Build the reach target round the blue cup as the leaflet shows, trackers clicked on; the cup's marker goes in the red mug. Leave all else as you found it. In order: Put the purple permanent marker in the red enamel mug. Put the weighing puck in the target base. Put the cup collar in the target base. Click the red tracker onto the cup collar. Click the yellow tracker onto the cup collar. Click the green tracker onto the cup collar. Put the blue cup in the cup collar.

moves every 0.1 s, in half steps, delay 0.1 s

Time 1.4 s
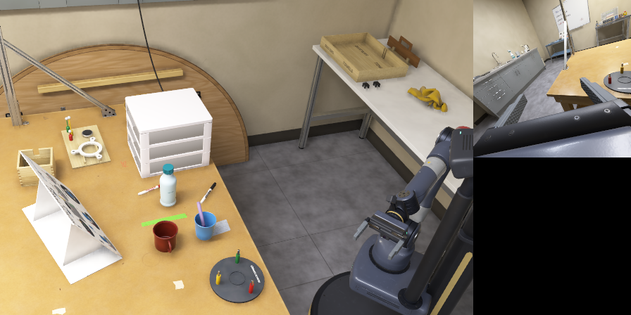C539 R633791501436516425425508565110e723760608

hold
B501500502
B503500509
B507499517
B510499525
B514498534
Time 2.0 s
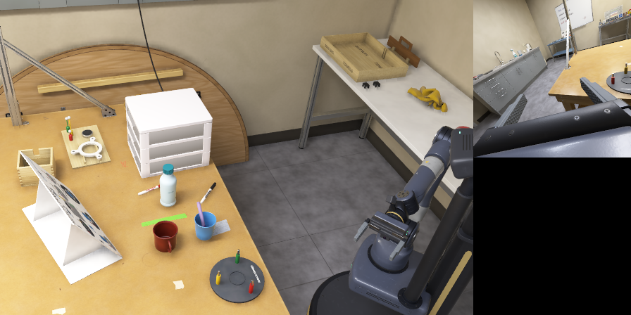C539 R634791500439516422422508562110e720760610

B517498542
B520498549
B522499556
B524499562
B526498567
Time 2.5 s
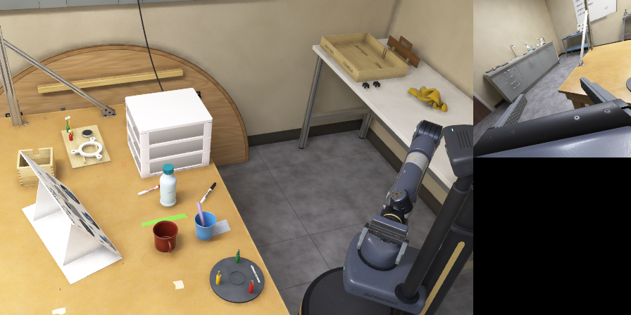C539 R637791493457516411411508545110e698760619

B529498572
B530498575
B531498579
R500500500 B532498581
B533498582
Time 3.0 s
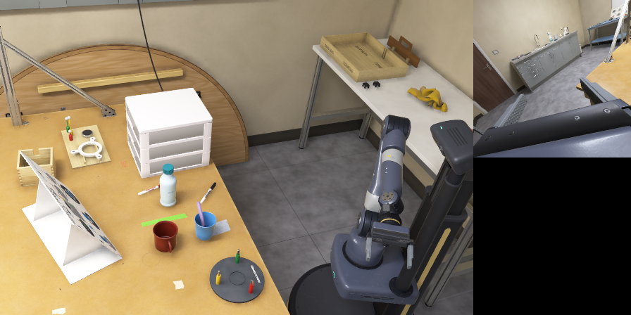C539 R644791486481516403402508521110e674760623

B533498582
B532499581
B531499579
B530498577
B529498572
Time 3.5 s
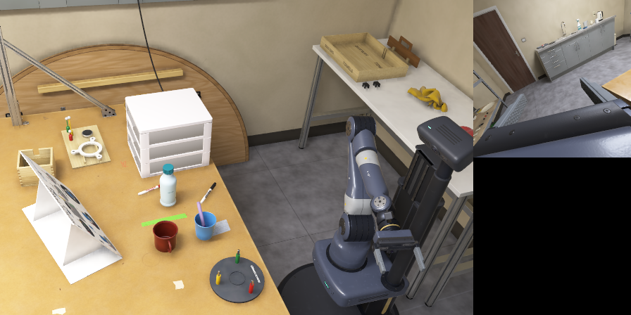C539 R655791479514516402401508487110e634760618

B527498567
B525498563
B522498557
B520499550
B517499543
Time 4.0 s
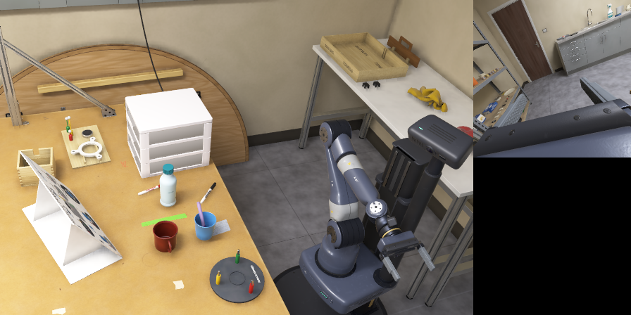C539 R663791477536516408407508465110e611760607

B514499535
B510499526
B507499518
B504499510
hold
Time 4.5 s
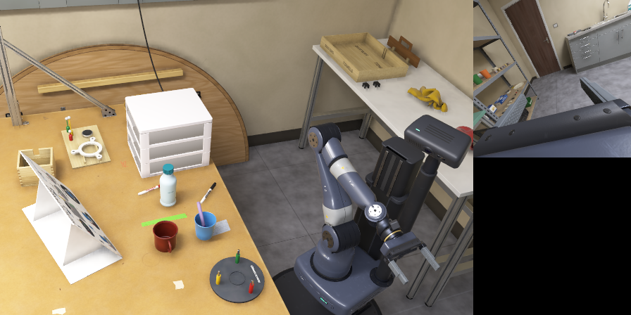C539 R666791477544516412410508457110e603760602

hold
hold
R485500491503508495500
R467498478508516491497
R445498465512528483500
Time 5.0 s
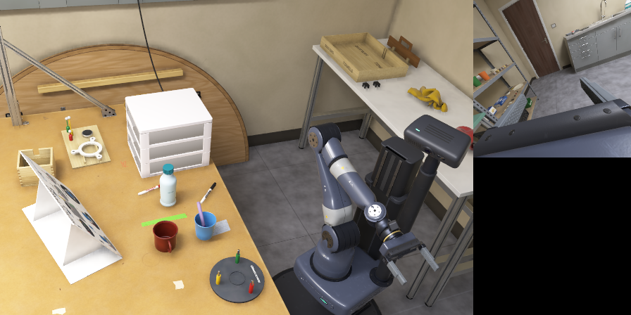C539 R664791476541517410409511460110e604760602

R422498455517538476500
R405500453520546471500
R398502457520550468495
R393504464516552466500
R391502470513552466500
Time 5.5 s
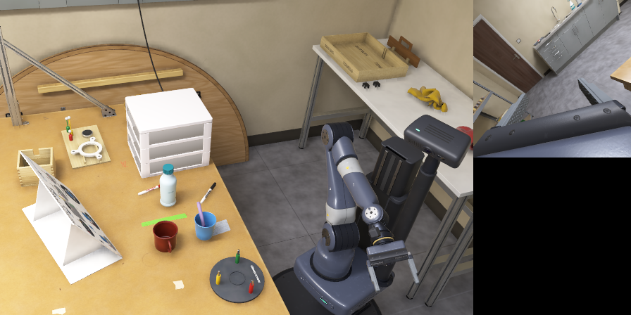C539 R639791463506527404409541506102e617756600

R389504477512552464500
R391506486511552466496
R394506494508552465500
R392506500507554464497
R393508508504554463500
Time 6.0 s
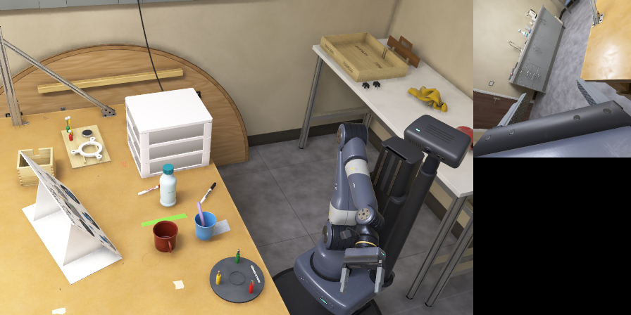C539 R610793460472540413441565548095e628752594

R396510512502554465500
R400510520499552464500
R401510524498554466495
R406510530496554467500
R410510535493554467500
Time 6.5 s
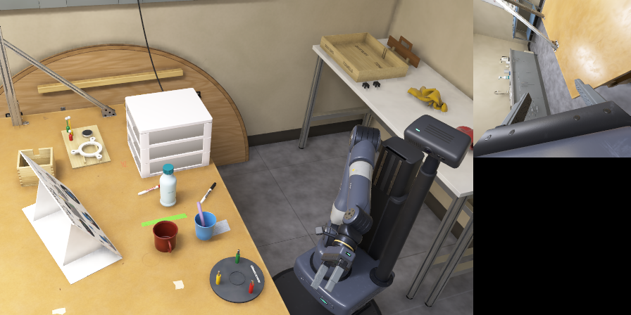C539 R584796465448553432494577564090e636749585

R414510540492554468500
R416512543490556469495
R420512547489556470500
R422512550489554470500
R426512552487554472500
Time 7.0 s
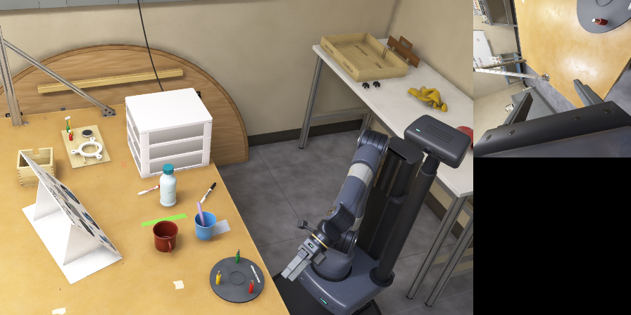C539 R562799477437565457546576546085e639746575

R431510554486556473496
R435510556484556474500
R437510559483556475497
R441510561484554477500
R444510564482556478500
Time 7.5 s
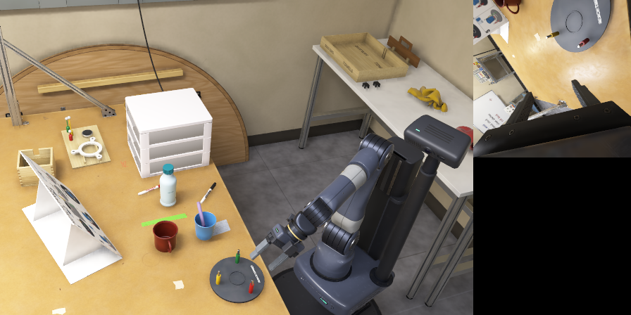C539 R544802492438575479577564502078e638744565

R447510564481556480500
R451510566481556480495
R452508568479556481500
R455508568479556484497
R458508568479556484500
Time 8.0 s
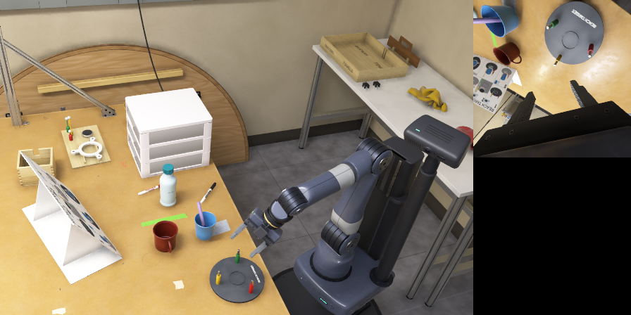C539 R531805510446584495574544449070e633743558

R459506570479556484500
R460506571479556486500
R463506572478556489495
R465504575478558489500
R467504576478558489500
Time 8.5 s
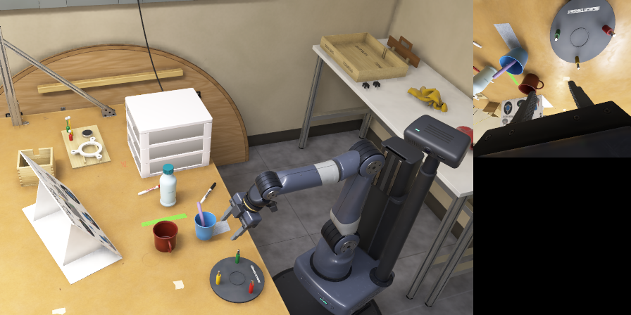C539 R521806527456590502544523413065e627743554

R466504579477556491500
R468504578477556493495
R470504581477558493500
R473502584476558496500
R474500586476556496500
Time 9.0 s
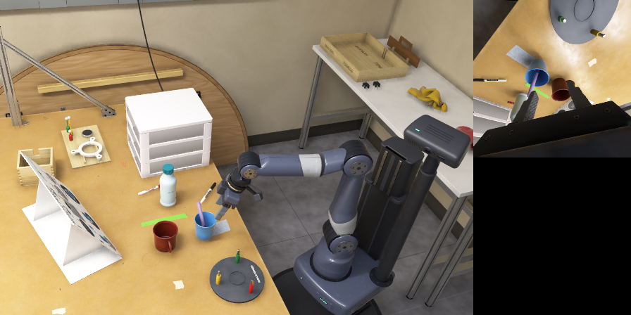C539 R512808551465594502486497401060e616744554

R476500587477556498495
R477508586479554499500
R482516576481546502500
R488526549488530502500
R497532518
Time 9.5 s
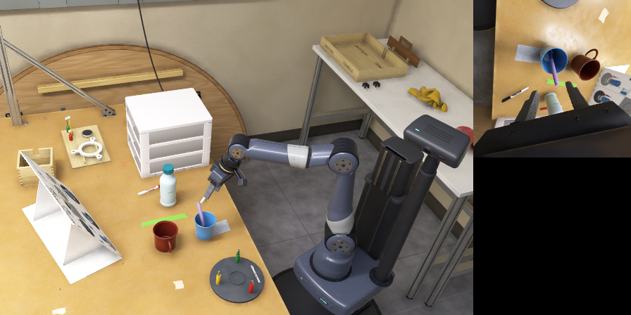C539 R507811572467594500445480419055e609745557

R500520503500502500500
hold
R500500500
hold
R499500498
R491504492502502499500
R480512485503504497492
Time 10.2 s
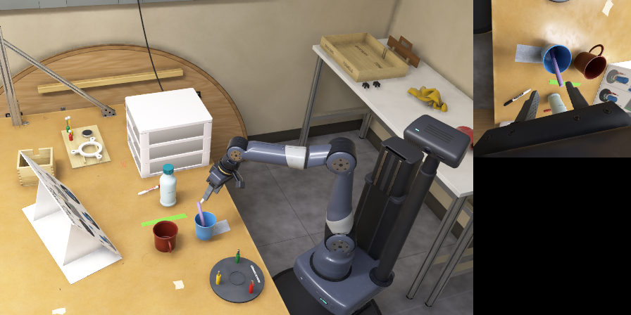C539 R506814572467594500444480419055e608745558

R470528483505504496500
R467540485503504497485
R471550493502502499500
R480552501
R487544503
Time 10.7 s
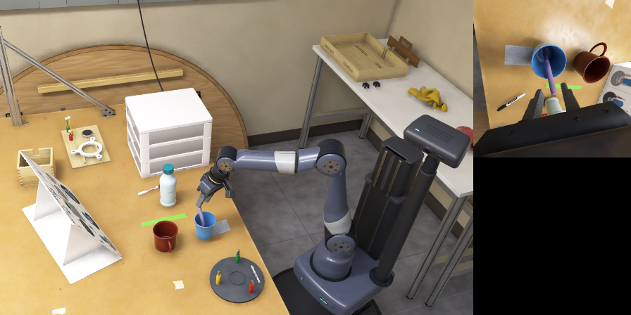C539 R498824568469595504441484421037e598748557

R491530502
R496516501
hold
hold
R502498499500500500463
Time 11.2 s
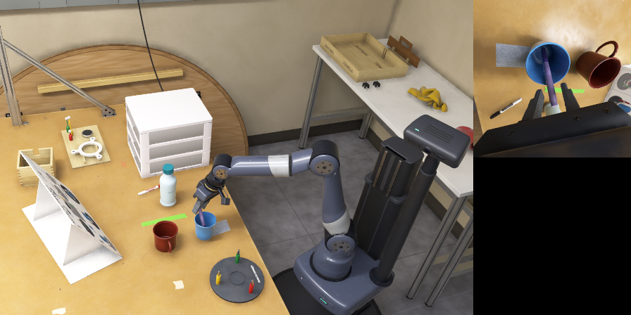C539 R497830569469595504441484421037e595749558

hold
hold
hold
hold
hold
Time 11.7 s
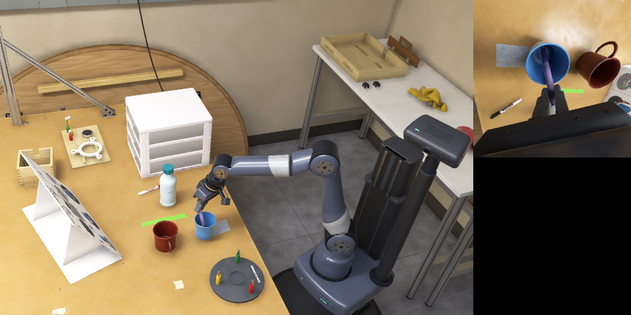C539 R497830569469595504441484421012e595749558

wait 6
R500484500
R502468499
R503448500
R501432502
R500424500
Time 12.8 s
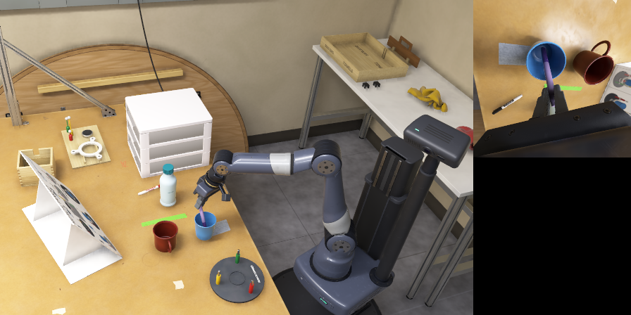C539 R497823569469595504441484421012e597748557

R493424498
R464438493499500506500
R434458489498500510500
R413476486496498514500
R404486483495498519500
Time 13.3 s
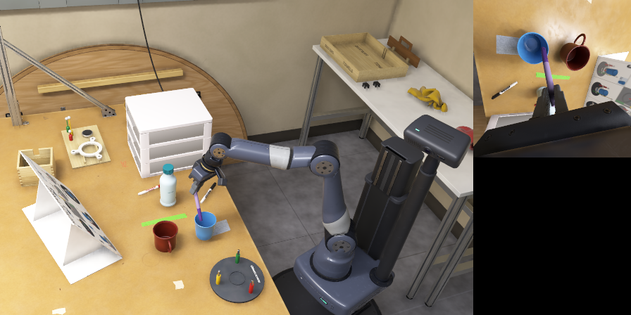C539 R487805567465594503442481421012e590751558

R408494485494498521500
R419500486494498518500
R441506491497498513500
R464508493498498507500
R485504497
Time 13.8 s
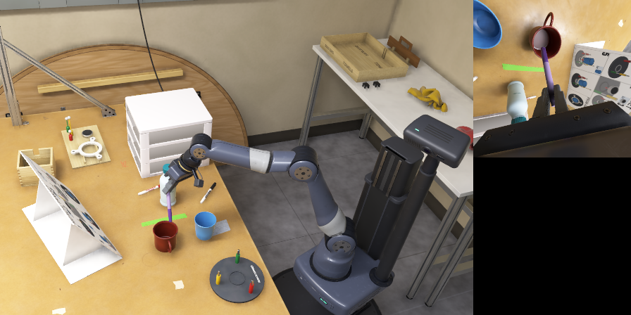C539 R466805563452588498447470421012e578758558

hold
hold
hold
hold
R499512498
R495528497
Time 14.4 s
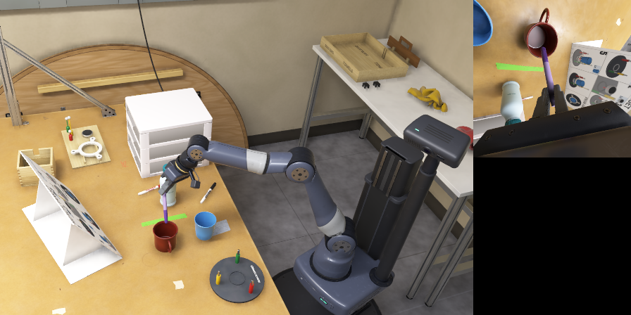C539 R464806563452588497448469421012e577758558

R495546491
R498558488
R501566486
R504566486
R506556488
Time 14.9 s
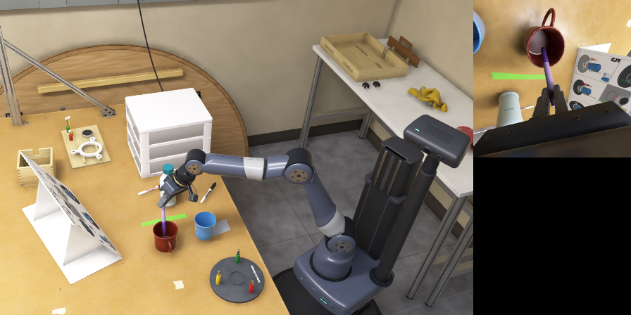C539 R464823560452588498448469421012e576759557

R505544491
R502530493
R502518496
hold
R503504500
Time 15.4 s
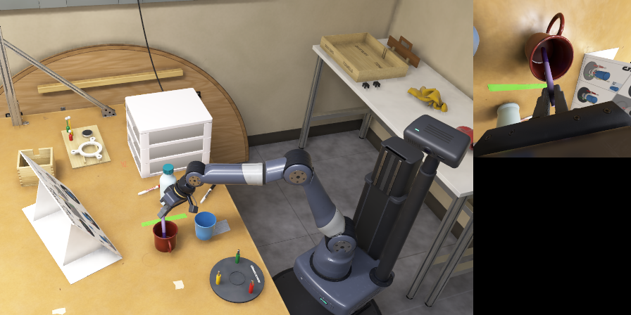C539 R464830558451587497448468421012e575759556

hold
hold
R501504502502500499524
hold
hold
R502498499
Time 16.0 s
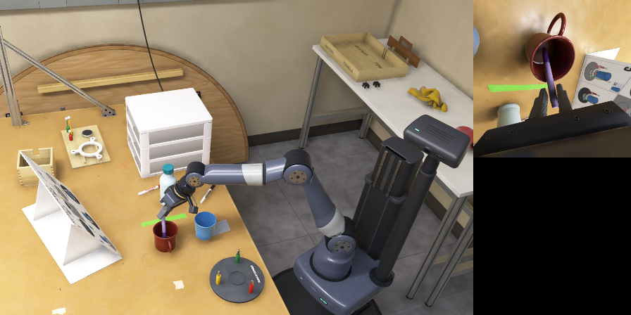C539 R464831558452588498448469421025e575760556

hold
hold
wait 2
R506484501500500500504
R511466501500502500515
R520446502500506500500
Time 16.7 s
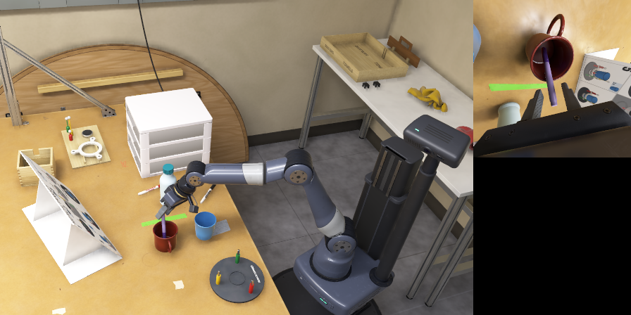C539 R465827558452588498447469421048e577759556

R523436502500510500518
R521436504498518501500
R519448505498526501513
R515462503500524500500
R510476502500516500500
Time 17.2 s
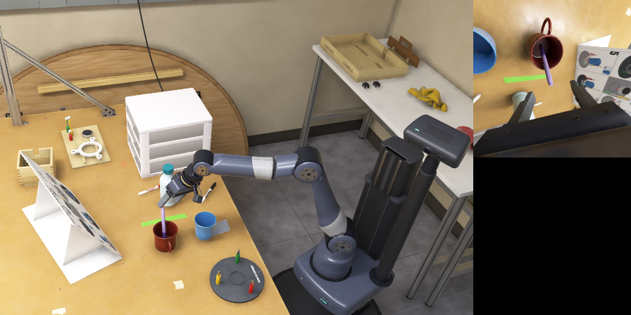C539 R470813559452587506434469431072e583755555

R504488502
R501496502500502500500
hold
hold
hold
R503494500
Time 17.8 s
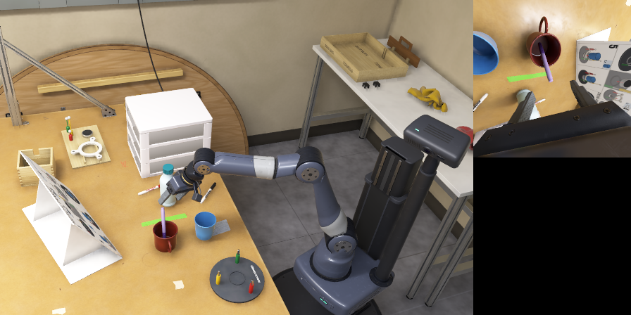C539 R471811559452587508432468434072e583754554

R503484500e500486500
R500472500e499472498
R500464500e497462500
R501458502e500460500
R503448500e500460500
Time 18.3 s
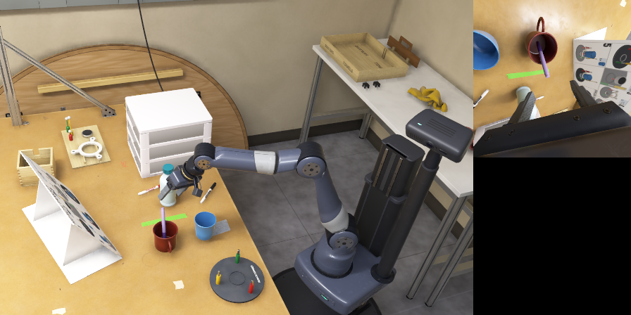C539 R471803559452587508432469434072e583747554

R502452499e500460500
R500456500e499460498
R501458502e500460500
R501458502e500460500
R500460500e500460500
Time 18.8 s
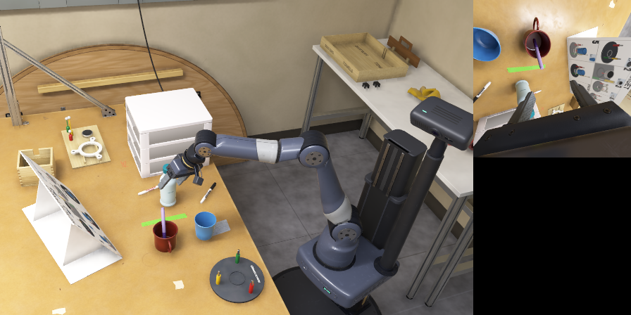C539 R471792559452587508432469434072e584738554

R500460500e499458498
R503458500e500458500
R503456500e500460500
R503460500e500462500
R500462500e499462498
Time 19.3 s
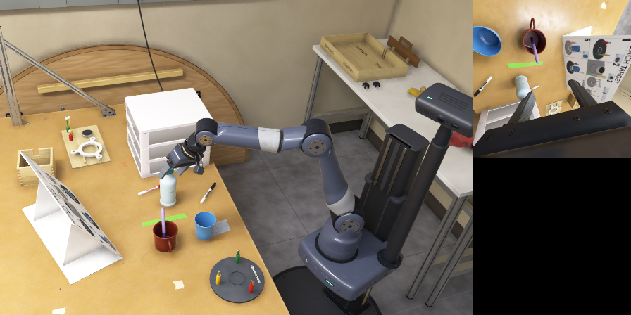C539 R471780559452587508432469434072e584725554

R500460500e499460498
R500458500e500458500
R503456500e500458500
R503460500e500460500
R501460502e500460500
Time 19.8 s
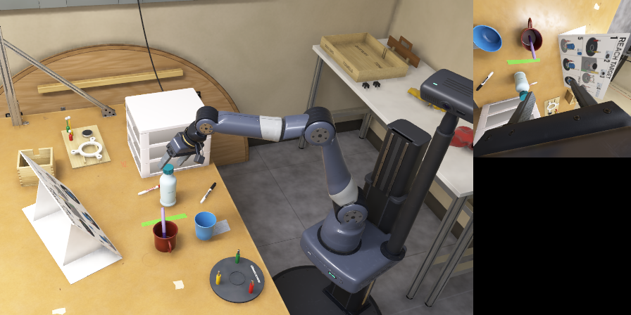C539 R471769559452587508432468434072e584714554

R501460502e500460500
R501460502e500460500
R502462499e500460500
R502468499e499460498
R502478499e499468498
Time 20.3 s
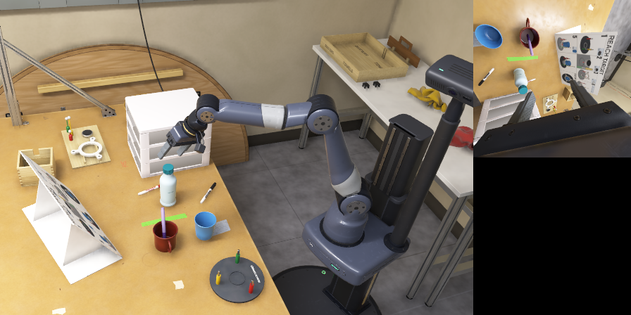C539 R471759559452587508432468434072e583703554

R501490502e500484500
hold
hold
hold
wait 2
B501497501
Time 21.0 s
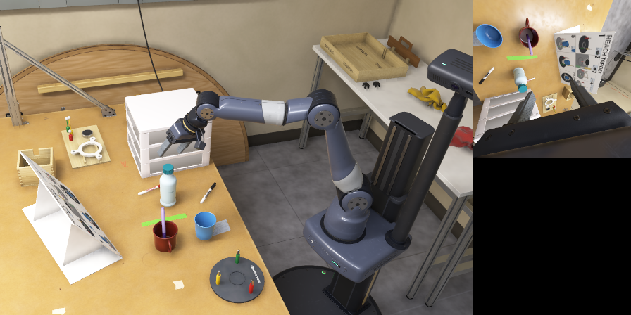C539 R471758559452587508432468434072e583701554

B503491501
B506484501
B509476501
B511468501
B513461502
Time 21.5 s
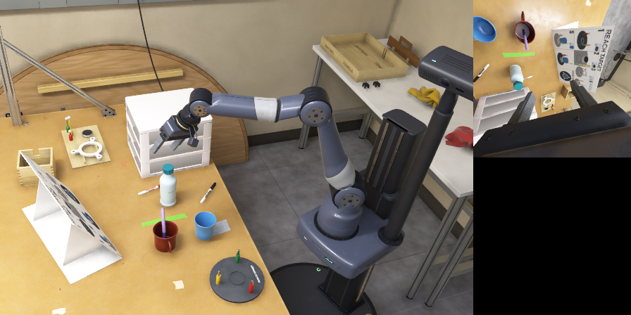C539 R462757564452587508432468433072e574701560

B516455502
B518449503
B520445503
B521441503
B522438503
